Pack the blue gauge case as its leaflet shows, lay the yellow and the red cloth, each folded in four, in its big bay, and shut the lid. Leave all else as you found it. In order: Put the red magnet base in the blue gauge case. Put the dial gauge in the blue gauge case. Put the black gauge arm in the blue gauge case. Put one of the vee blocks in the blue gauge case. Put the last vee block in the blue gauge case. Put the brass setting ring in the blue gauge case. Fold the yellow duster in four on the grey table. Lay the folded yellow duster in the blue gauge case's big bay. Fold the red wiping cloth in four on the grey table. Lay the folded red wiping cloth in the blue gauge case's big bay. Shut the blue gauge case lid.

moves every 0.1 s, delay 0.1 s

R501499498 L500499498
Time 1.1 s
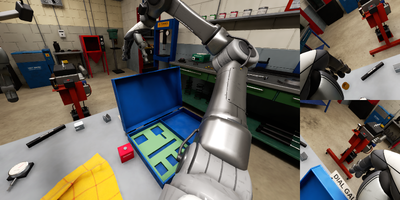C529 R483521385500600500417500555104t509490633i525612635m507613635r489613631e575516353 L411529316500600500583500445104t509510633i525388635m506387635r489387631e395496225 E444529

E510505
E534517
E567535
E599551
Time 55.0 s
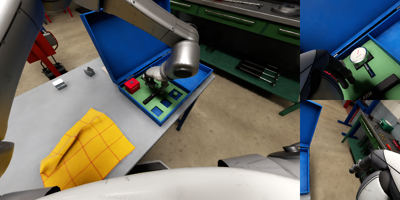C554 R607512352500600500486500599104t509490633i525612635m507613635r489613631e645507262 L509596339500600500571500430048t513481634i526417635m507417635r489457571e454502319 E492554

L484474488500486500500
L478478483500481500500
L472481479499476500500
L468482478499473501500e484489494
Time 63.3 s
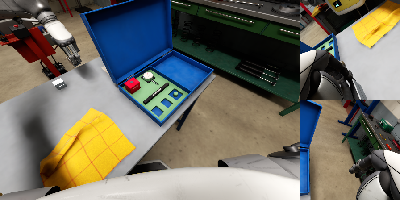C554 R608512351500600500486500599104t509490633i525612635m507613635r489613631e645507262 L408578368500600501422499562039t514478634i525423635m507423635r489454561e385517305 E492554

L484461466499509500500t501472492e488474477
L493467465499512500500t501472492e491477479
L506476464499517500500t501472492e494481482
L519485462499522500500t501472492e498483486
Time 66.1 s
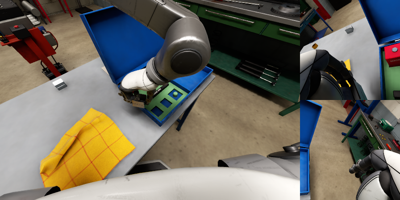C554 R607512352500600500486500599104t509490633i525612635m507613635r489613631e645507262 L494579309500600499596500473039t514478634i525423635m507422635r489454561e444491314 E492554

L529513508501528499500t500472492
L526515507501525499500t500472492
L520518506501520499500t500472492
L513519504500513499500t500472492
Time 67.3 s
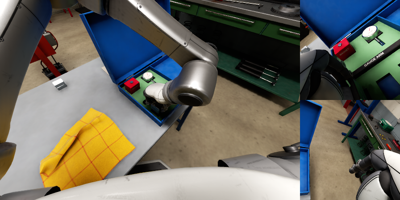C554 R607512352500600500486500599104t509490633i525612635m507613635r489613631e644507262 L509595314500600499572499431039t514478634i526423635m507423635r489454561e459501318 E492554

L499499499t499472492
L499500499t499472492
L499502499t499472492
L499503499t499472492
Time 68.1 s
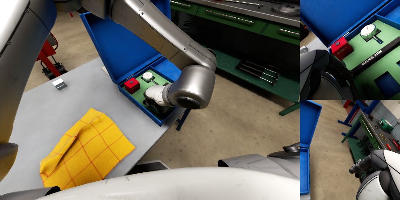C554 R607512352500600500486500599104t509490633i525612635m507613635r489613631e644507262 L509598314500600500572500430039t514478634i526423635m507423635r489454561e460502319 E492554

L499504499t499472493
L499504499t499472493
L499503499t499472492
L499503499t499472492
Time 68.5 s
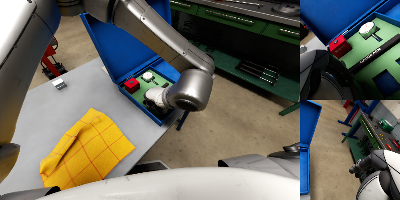C554 R607512352500600500486500599104t509490633i525612635m507613635r489613631e644507262 L509601314500600500572500430039t514478634i526423635m507423635r489454561e461504319 E492554

L499504499t499472492
L499504499t499472492
L500503499t499472492
L500502499t499472492
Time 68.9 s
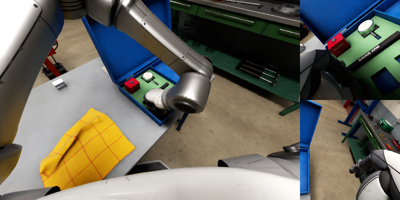C554 R607512352500600500486500599104t509490633i525612635m507613635r489613631e644507262 L509603314500600500572500430039t514478634i526423635m507423635r489454561e462505320 E492554

L499501498t499472492
Lt499472492
Lt499472492
Lt499472492
L499499499t499472492
L499500499t499486497i499507499m499507498
Lt500499500i500500501m500501500
Lt500501500i500499500m500499500
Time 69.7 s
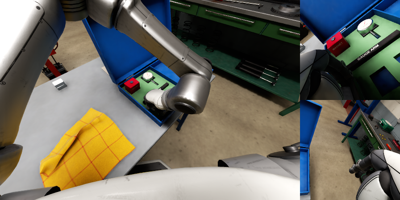C554 R607512352500600500486500599104t509490633i525612635m507613635r489613631e644507262 L509604314500600500572500430039t514478634i526423635m507423635r489454561e462506320 E492554

hold
Li500499500m500499500
Lt500501500i500499500m500499500
Lt499504500i500495500m500495500
Lm500495500
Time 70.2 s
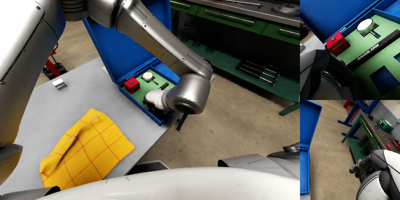C554 R607512352500600500486500599104t509490633i525612635m507613635r489613631e644507262 L509604314500600500572500430044t513481634i526420635m507420635r489454561e462506320 E492554

Li500496500m500495500
hold
Li500500499
Li500501500
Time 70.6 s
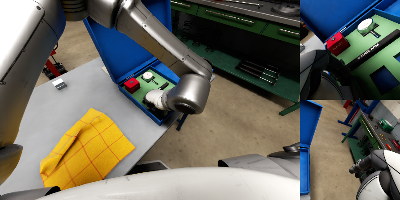C554 R607512352500600500486500599104t509490633i525612635m507613635r489613631e644507262 L509604314500600500572500430052t513484634i526416635m507415635r489454561e462506320 E492554

Lt500497500i499500500r500503511
Lt501493500i499502501m500502500r500503510
Lt501489499i499504500m499505499r500501504
L499498499t501489498i500505499m499506499r500500497
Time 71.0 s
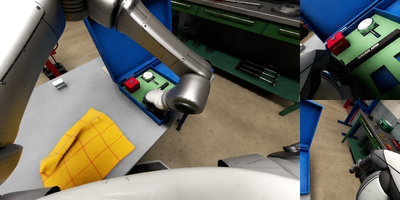C554 R607512352500600500486500599104t509490633i525612635m507613635r489613631e644507262 L509604314500600500572500430047t514480634i525417635m507416635r489457570e462506320 E492554

L499494499t500494499i500505500
L499488499t499503500i501500500m500500501r500500497
L499480499r500499499
L496476499r500499502
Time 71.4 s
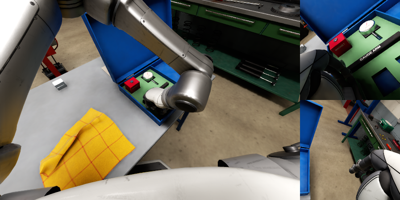C554 R607512352500600500486500599104t509490633i525612635m507613635r489613631e644506262 L509600314500600500572500431043t514477634i526419635m506418635r489456565e461505319 E492554

L490476502t499503500i500499500r500500506
L480480505t499503500i499498500m500499499e475483496
L476487506m500499499
L485495503i500499500m500499500
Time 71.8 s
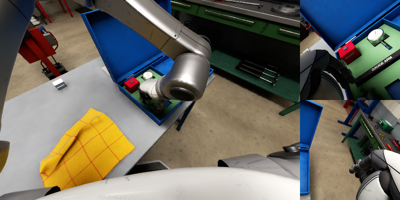C554 R607512352500600500486500599104t509490633i525612635m507613635r489613631e644507262 L503591316500600500572500430047t513481634i526417635m506418635r489456571e454498317 E492554

L496499500500500500500
hold
hold
hold
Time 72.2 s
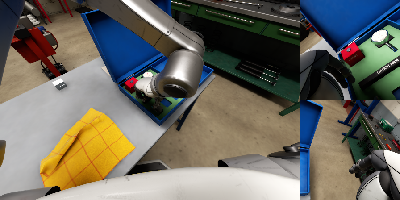C554 R608512352500600500486500599104t509490633i525612635m507613635r489613631e644507262 L501591316500600500572500430049t513482634i526417635m506417635r489456571e450496317 E492554

L502499498
L506499497
L507498496
L504498497
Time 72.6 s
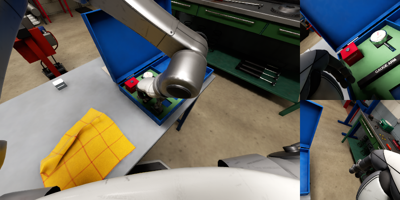C554 R607512352500600500486500599104t509490633i525612635m507613635r489613631e645507262 L503591316500600500572500430049t513482634i526417635m506417635r489456571e452496317 E492554

L492498501
L478497505
L462497510
L452498514
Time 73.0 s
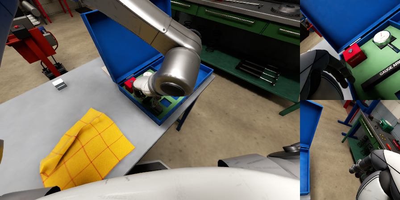C554 R607512352500600500486500599104t509490633i525612635m507613635r489613631e644507262 L498590317500600500572500430049t513482634i526417635m506417635r489456571e448496317 E492554

L448498515
L447498515
L447498515e446496485
L447498515
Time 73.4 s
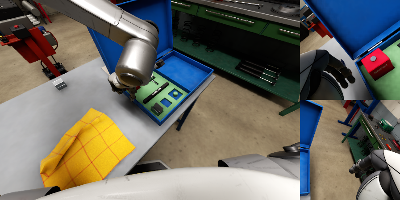C554 R608512352500600500486500599104t509490633i525612635m507613635r489613631e645507262 L475589324501600500572499430049t513482634i526417635m506417635r489456571e424495314 E492554

L447498515
L447498515
L448498515
L447498515
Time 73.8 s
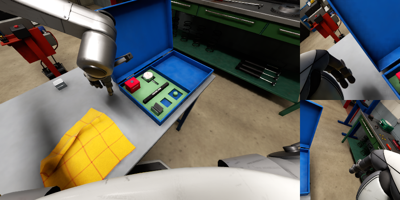C554 R608512352500600500486500599104t509490633i525612635m507613635r489613631e645507262 L453589331501600500572499430049t513482634i526417635m506417635r489456571e400495304 E492554

L447498515e458504467
L447498515
L448497515
L447498515
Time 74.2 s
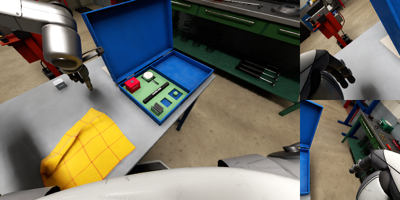C554 R608512352500600500486500599104t509490633i525612635m507613635r489613631e645507262 L430588338501600500572499430049t513482634i526417635m506417635r489456571e380497290 E492554

L447498515
L447498515501499501500e477508471
L447498515e481507474
L449498515e484508476
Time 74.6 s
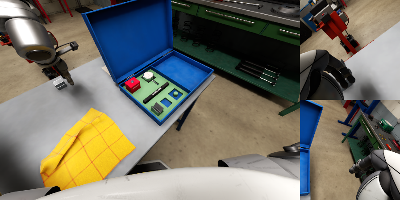C554 R608512352500600500486500599104t509490633i525612635m507613635r489613631e645507262 L407588345500600500572500431049t513482634i526417635m506417635r489456571e368501275 E492554

L452501514e487509481
L458503512
L469506509
L480508505
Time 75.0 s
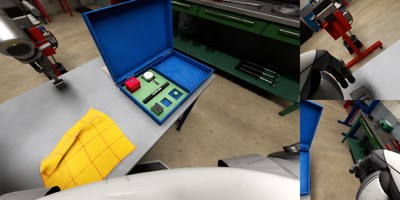C554 R608512352500600500486500599104t509490633i525612635m507613635r489613631e645507262 L388589351500600500572500431049t513482634i526417635m506417635r489456571e362505266 E492554

L490508502
L497506500
L500503499
hold
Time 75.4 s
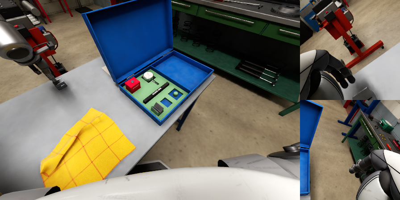C554 R608512352500600500486500599104t509490633i525612635m507613635r489613631e645507262 L384592352500600500572500431049t513482634i526417635m506417635r489456571e360507265 E492554

hold
hold
L500503500t500498500i500501500m500501500
L499508501t500493500i500503500m500503500r500500499
L499514502t500498500i500501500m500501500r500501500
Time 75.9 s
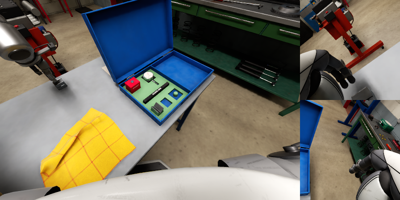C554 R608512352500600500486500599104t509490633i525612635m507613635r489613631e645507262 L384593353500600500572500431047t513481634i526418635m506418635r489456571e360507266 E492554

L499518502t500501500
L499520501r500500501
L499518500
L500513499
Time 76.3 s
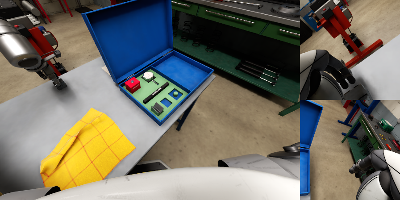C554 R608512352500600500486500599104t509490633i525612635m507613635r489613631e645507262 L383601354500600500572500431046t514480634i526418635m506418635r489457571e361510269 E492554

L500508498
hold
L500500499
hold
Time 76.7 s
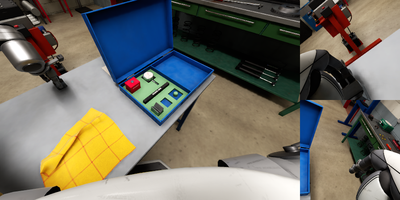C554 R608512352500600500486500599104t509490633i525612635m507613635r489613631e645507262 L383604354500600500572500431046t514480634i526418635m506418635r489457572e361512271 E492554

hold
Lt500499500i500501500m500502500
Lt501496500i500504500m500505500
Li500504500
Lt501496500i500505500m500505500
Lt500497500i500504500m500505500
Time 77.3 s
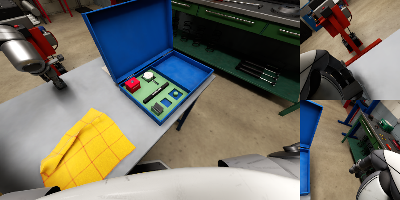C554 R608512352500600500486500599104t509490633i525612635m507613635r489613631e645507262 L383604354500600500572500431038t514477634i526422635m506423635r489457572e361512271 E492554

Lt500497500i500504500m500505500
Lt500497500i500504500m500502500
Lt500501500i500504500m500499500
Lt500495500i499502500m500503499r500500499
Lt501484496i499506498m500509497r500500497
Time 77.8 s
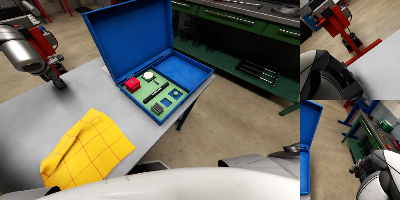C554 R608512352500600500486500599104t509490633i525612635m507613635r489613631e645507262 L383604354500600500572500431033t514475634i526426636m506426636r489457572e361512271 E492554

Lt502474492i498511496m500513495r500500497
Lt502473491i498513496m500513495r500500497
Lt502473491i498514496m499515495r500500497
Lt502473492r500500497
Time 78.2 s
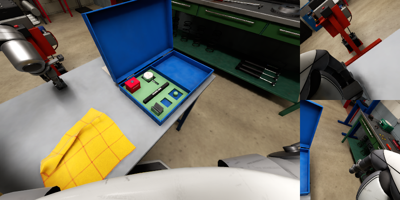C554 R608512352500600500486500599104t509490633i525612635m507613635r489613631e645507262 L383604353500600500572500431029t515472634i525427635m507427635r489456568e361512271 E492554

Lt502473492r500500497
Lt502473491r500499497
Lt502472491r500499497
Lt502472491r500499497
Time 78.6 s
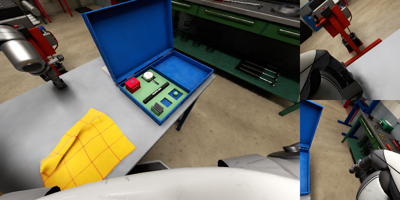C554 R608512352500600500486500599104t509490633i525612635m507613635r489613631e645507262 L383604354500600500572500431029t515473634i525428635m506428635r489456564e361512271 E492554

L499496499t502472491
L499491499t502472491r500499498
L500483499t502472491e501492496
L502477498t502472491r500498499e501490494
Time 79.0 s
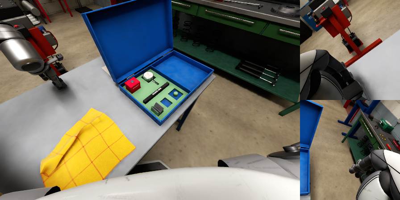C554 R608512352500600500486500599104t509490633i525612635m507613635r489613631e645507262 L383603353500600500572500431029t515473634i525428635m506428635r489455561e361511270 E492554

L506472496500502500500t502472491e501490492
L512472493500504500500t501472491
L522475488500506500500t501472491
L532479483500509499500t501472491
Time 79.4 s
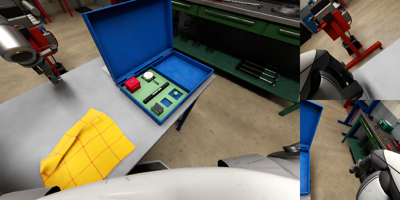C554 R608512352500600500486500599104t509490633i525612635m507613635r489613631e645507262 L386593352500600500570501429029t515473634i525428635m506428635r489453560e361507266 E492554

L540482479500512499500t501472491i499513497
L544484477499513500500t501472491
L547485476499513500500t501472491e506489503
L547486476500514500500t501472491i499513496e508488505
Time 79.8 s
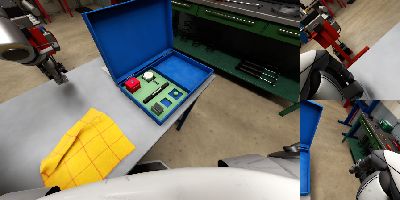C554 R608512352500600500486500599104t509490633i525612635m507613635r489613631e645507262 L402585344500600500558500418029t515473634i525428635m506428636r489453560e361504263 E492554

L548486477500514499500t501473491e509488507
L548487478499514499500t501472491e511488511
L549490480499515499500t501472491e514488516
L551491482500516499500t501472491e517487520
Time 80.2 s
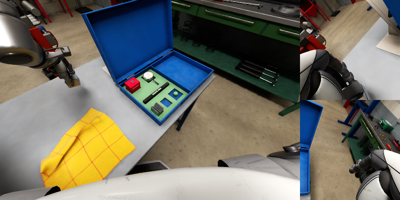C554 R608512352500600500486500599104t509490633i525612635m507613635r489613631e645507262 L423580335500600500540500408029t515473634i526428635m506428636r489453560e365498266 E492554

L552493483500517499500t501472491e520487523
L552493484500517499500t501472491e523487525
L551494485499517499500t501472491e526488526
L552495487499517500500t501472491e529488529
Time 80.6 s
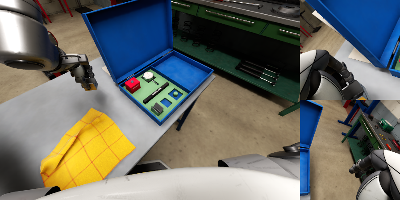C554 R608512352500600500486500599104t509490633i525612635m507613635r489613631e645507262 L445577328500600501516501401029t515473634i526428635m506428636r489453560e373492275 E492554

L553496488500518499500t500472491e532490530
L553498490500519499500t500472491e533492530
L553499492500519499500t500472491e536495530
L553501493500519499500t500472491e537498529
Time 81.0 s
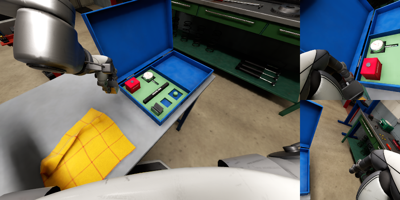C554 R608513352500600500486500599104t509490633i525612635m507613635r489613631e645507262 L468576323499600500490500401029t515473634i526428635m506428636r489453560e387487288 E492554

L553503495500519499500t500472491e537501529
L553504499500519498500t500472491e537505528
L552507502500520498500t500472491e536510527
L551511505500520499500t500472491e535514527
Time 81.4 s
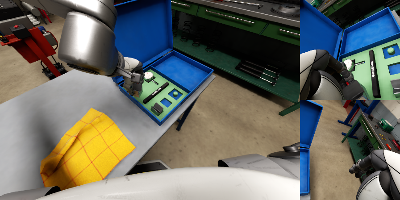C554 R608512352500600500486500599104t509490633i525612635m507613635r489613631e645507262 L491577321499600500462500407029t515473634i526428635m506428636r489453560e404486301 E492554

L549513508500519499500t500472491e534518527
L546514509500518498500t500472491e531520524
L537517507500515498500t500472491e526521521
L526519505500511499500t500472491e520520517
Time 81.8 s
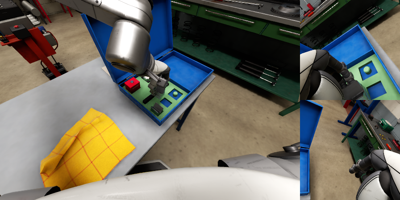C554 R608512352500600500486500599104t509490633i525612635m507613635r489613631e645507262 L512583324499600499438499422029t515473634i526428635m506428636r489453560e419492311 E492554

L515518503500506499500t500472491e513518513
L506516502501503498500t500472491e508515509
L501512500t500472491
R499499498 L500507499t500472491
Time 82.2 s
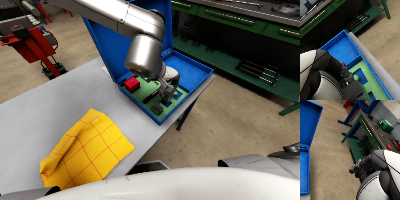C554 R607512352500600500486500599104t509490633i525612635m507613635r489613631e645507262 L520592326500600500429500429029t515473634i526428635m506428636r489453560e425499317 E492554

L499503499t500472491
Lt500472491
Lt500472491
Lt500472491
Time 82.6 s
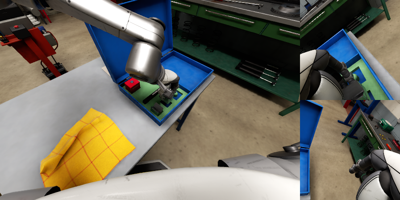C554 R608513352500600500486500599104t509490633i525612635m507613635r489613631e645507262 L520594326501600500429501430029t515473634i526428635m506428636r489453560e426501318 E492554

Lt500472491
L500499499t500472491
L500500499t500472491
L500502499t500472491
L499503499t499472491
L499504499500499501500t499472491
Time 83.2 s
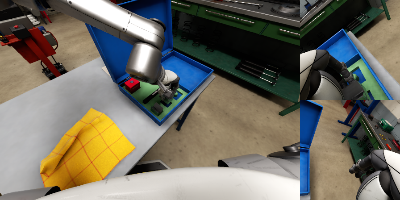C554 R608513352500600500486500599104t509490633i525612635m507613635r489613631e645507262 L520595326501600500429501430029t515473634i526428635m506428636r489453560e426502318 E492554

L499504499t499472491
L500503499500500500500t499472491
L500503499t499472491
L500503499t499472491
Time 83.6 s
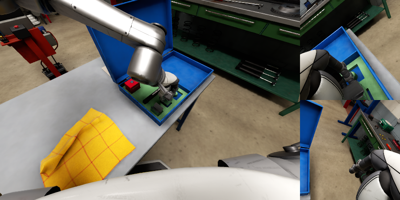C554 R608513352500600500486500599104t509490633i525612635m507613635r489613631e645507262 L520597326500600500430500429029t515473634i526428635m506428636r489453560e427503319 E492554

L500504498t499472491
L499504498t499472491
L499503499t499472491
L499503499t499472491
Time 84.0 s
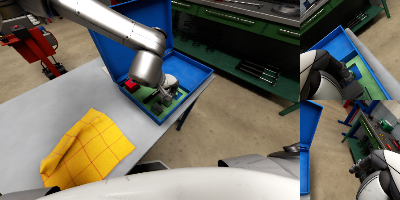C554 R608513352500600500486500599104t509490633i525612635m507613635r489613631e645507262 L520600326500600499429500429029t515473634i526428635m506428636r489453560e428505320 E492554

L499503499t499472491
L499503499t499472491
L500503499t499472491
L500503498t499472491
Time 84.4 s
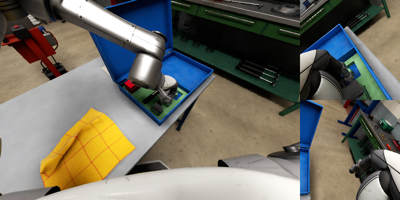C554 R608513352500600500486500599104t509490633i525612635m507613635r489613631e645507262 L520602326500600499429500429029t515473634i526428635m506428636r489453560e428507321 E492554

L499501498t499472491
Lt499472491
L499499499t499472491
Lt499472491
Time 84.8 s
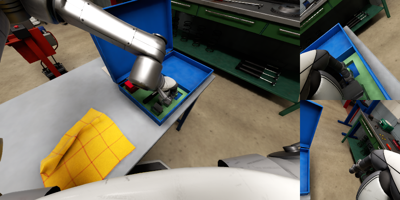C554 R608513352500600500486500599104t509490633i525612635m507613635r489613631e645507262 L520603326500600500429500429029t515473634i526428635m506428635r489453560e428508321 E492554

Lt499472491
L499500499t499479494i499509498m500510496
Lt499493499i500503500m500504499
Lt500501500i500499500m500499500
hold
Li500499500m500499500
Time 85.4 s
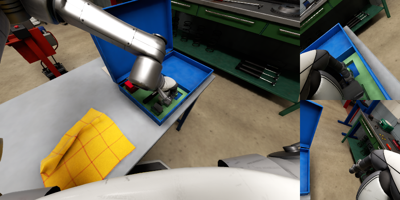C554 R608513352500600500486500599104t509490633i525612635m507613635r489613631e645507262 L520603326500600500429500429032t514475634i526427636m506427636r489453560e428508321 E492554

Lt500500499i500499500m500499500
Lt500502500i500497500m500497500
Lt499504500i500495500m500495500r500502503
Lt500503500r500503507
Lt500501500r500503507
